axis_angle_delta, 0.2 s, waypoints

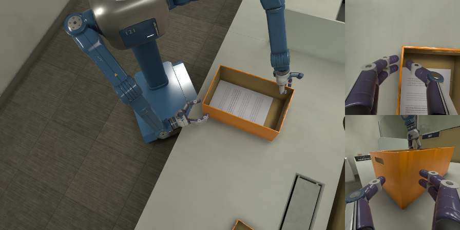R 462 160 96, -9 100 1, 100 9 0, 73, tips 0 -46 146, 12 43 147, -12 44 147. L 534 568 134, 25 25 -93, 71 -71 0, 14, tips 0 15 146, 12 -16 147, -12 -16 147. Camera 937 -9 1317, -38 1 -92, 33 93 -12

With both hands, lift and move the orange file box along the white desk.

right position: 0.2 -2.3 0.0; rotation: -0.46 -0.86 0.23 0.1; gripper: 7.8; thumb: 0.0 -0.2 0.0; index: 0.0 0.3 0.0; middle: 0.0 0.3 0.0
left position: -0.8 -0.8 2.8; gripper: 6.1; thumb: 0.0 2.5 0.0; index: 0.0 -2.3 0.0; middle: 0.0 -2.2 0.0
